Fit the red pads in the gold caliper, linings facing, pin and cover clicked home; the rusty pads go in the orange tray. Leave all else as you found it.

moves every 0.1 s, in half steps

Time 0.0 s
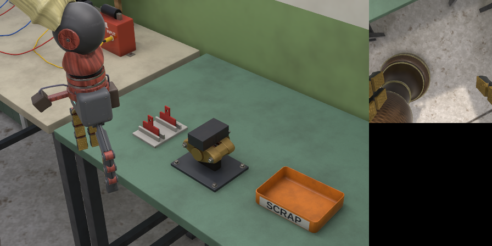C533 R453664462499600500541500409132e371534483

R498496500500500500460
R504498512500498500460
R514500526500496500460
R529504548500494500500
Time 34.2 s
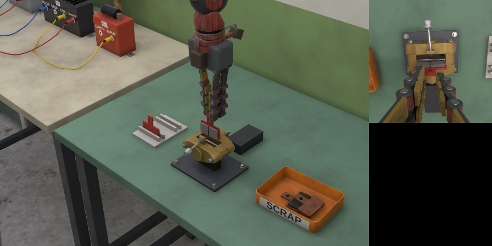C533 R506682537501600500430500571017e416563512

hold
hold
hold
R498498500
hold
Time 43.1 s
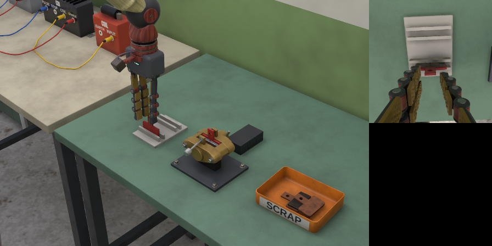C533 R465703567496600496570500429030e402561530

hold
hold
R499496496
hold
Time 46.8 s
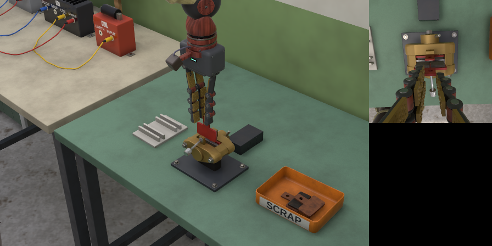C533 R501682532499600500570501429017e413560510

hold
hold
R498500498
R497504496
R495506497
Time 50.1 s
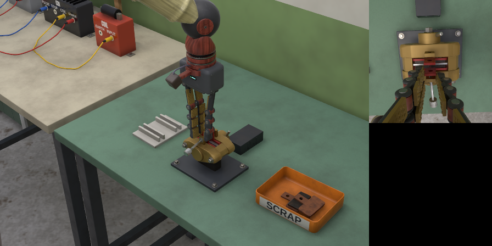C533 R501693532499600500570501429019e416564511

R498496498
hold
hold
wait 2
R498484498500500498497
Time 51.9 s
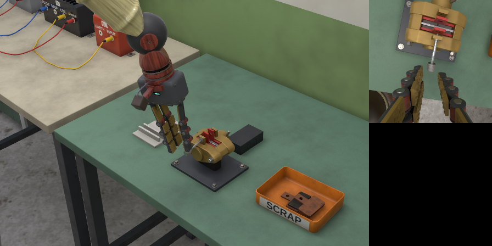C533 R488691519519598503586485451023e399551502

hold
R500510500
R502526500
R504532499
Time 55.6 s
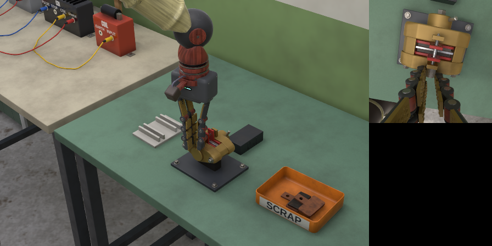C533 R496696527498600498585501447012e416564509

R495496497503500495500
R493496497
R493494497
hold
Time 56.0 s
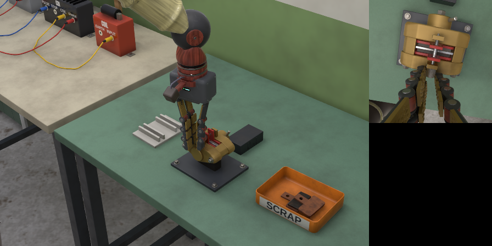C533 R496696526500600500585500447012e414563508

hold
R495496497500498500514
hold
hold
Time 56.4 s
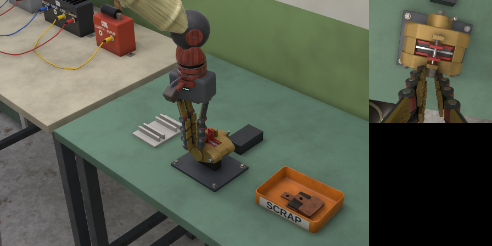C533 R496696526500600500585500448012e414562508

hold
hold
hold
R498496500
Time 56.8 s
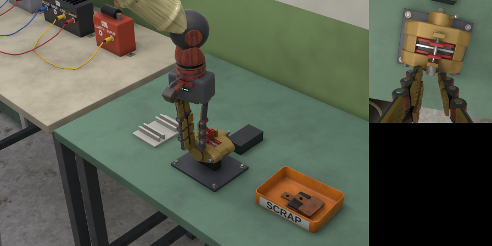C533 R495696526500600500585500448026e414562508

hold
hold
hold
R498478498500500500540
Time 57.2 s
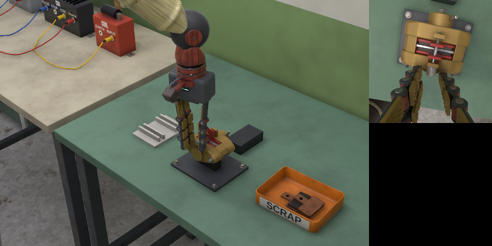C533 R496696526500600500585500448026e414562508

R500462500500502500540
R507452507502502500540
R514456516500504500540
R533468536500508500540
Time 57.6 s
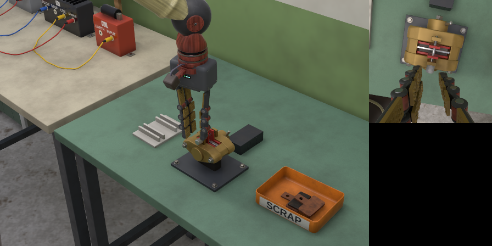C533 R497688528500600500584500446026e412560508

R550486555500512500540
R564496568500514500540
R573496574500516500540
R573496576502518500540
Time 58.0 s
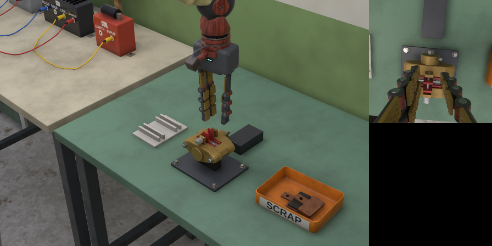C533 R511686541499600500578500438036e421569515

R569498571502518498536
R557508561502514498500
R543518546502510498500
R526532529502506498500
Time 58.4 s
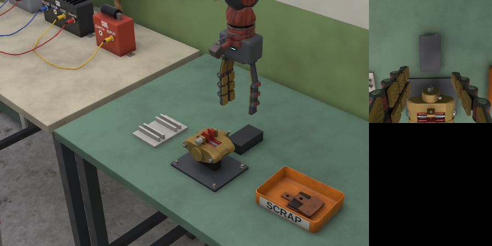C533 R524689555499600500571501430071e430583523

R516540516502504498500
R505552505
R500556500
R498550498
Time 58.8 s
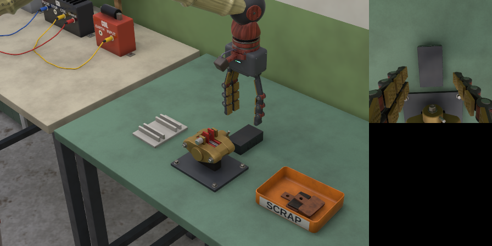C533 R527700557499600500570501429072e434591525

R499536496
R497518496
hold
hold
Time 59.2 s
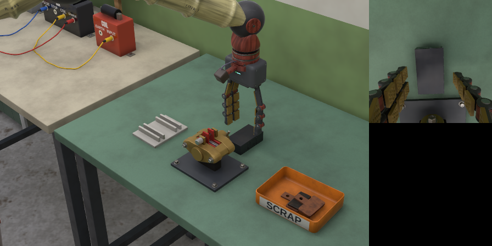C533 R527705557500600500570500429072e434594525

hold
hold
hold
R500510500
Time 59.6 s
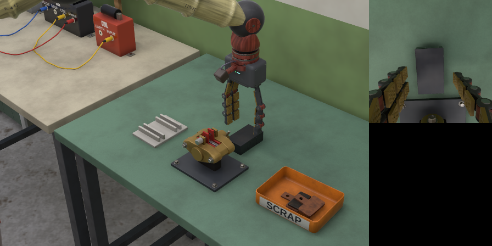C533 R527705557500600500570500429072e434594525

R500524500
R498534500
R498534500
R498530498
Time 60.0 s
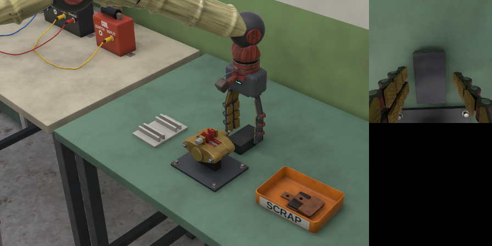C533 R527712558500600500570500429072e436598526

R496524499
R495512497
hold
hold
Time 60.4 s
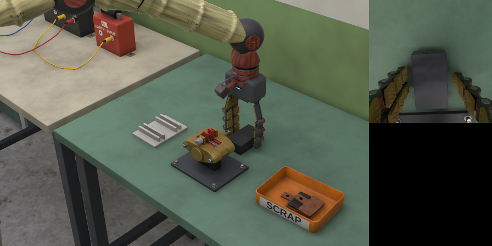C533 R527716558500600500570500429072e436600526

R498496498500502500460
R498498498500502500460
R498496498500500500460
R498496498
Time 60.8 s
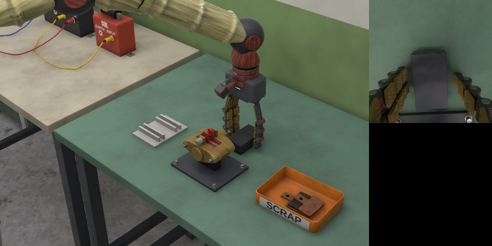C533 R527716558500600500570500428071e437600526

hold
R498496498500500500460
R498496498500500500460
R498496498500500500460
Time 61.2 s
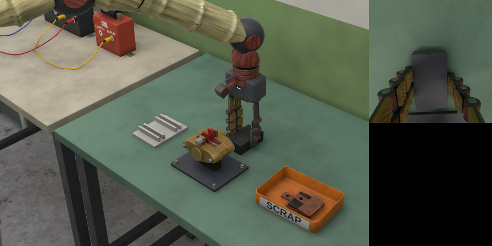C533 R527716558500600500570500428049e437600526

R498496498500500500490
R498496498500500498490
R498496498500500498490
R498496498500500500500
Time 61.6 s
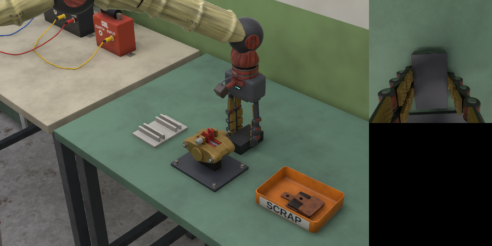C533 R527716558500600500570500428049e436600526

R498498498
hold
hold
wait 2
R498482498
